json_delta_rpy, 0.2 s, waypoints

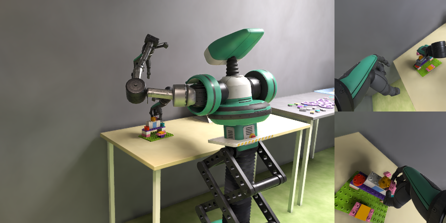R 632 86 845, 0 -1 -100, 99 11 0, 18, tips 17 24 106, 18 68 107, 6 45 63, -10 43 56, -22 41 51. L 488 263 1166, 0 0 -100, -100 0 0, 51, tips 15 -1 124, 15 -91 125, 6 -44 74, -10 -40 66, -22 -39 59. Base. Camera -1095 1210 1428, 79 -56 -25, -57 -82 2

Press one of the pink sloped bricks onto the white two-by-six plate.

{"right": {"position": {"x": 0.1, "y": 0.0, "z": 2.9}, "rotation": {"roll": 0.0, "pitch": 0.0, "yaw": -0.3}, "grip": 0.23, "thumb": {"thumb_x": 0.0, "thumb_y": -2.6, "thumb_z": 0.1}, "index": {"index_x": 0.0, "index_y": 3.0, "index_z": 0.0}, "ring": {"ring_x": -0.2, "ring_y": 0.3, "ring_z": -0.2}, "little": {"little_x": 0.4, "little_y": 0.0, "little_z": -0.1}}, "left": {"position": {"x": 5.1, "y": -3.4, "z": -6.9}, "rotation": {"roll": 0.0, "pitch": 0.0, "yaw": -0.5}, "grip": 0.48, "thumb": {"thumb_x": 0.0, "thumb_y": -4.0, "thumb_z": -2.0}, "index": {"index_x": 0.0, "index_y": 3.0, "index_z": -4.0}, "middle": {"middle_x": -0.1, "middle_y": -0.2, "middle_z": -0.3}, "ring": {"ring_x": 0.0, "ring_y": 0.0, "ring_z": -0.1}, "little": {"little_x": 0.2, "little_y": -0.1, "little_z": -0.1}}, "base": {"forward": 0.1, "left": -0.1, "turn_left": 0.0}}
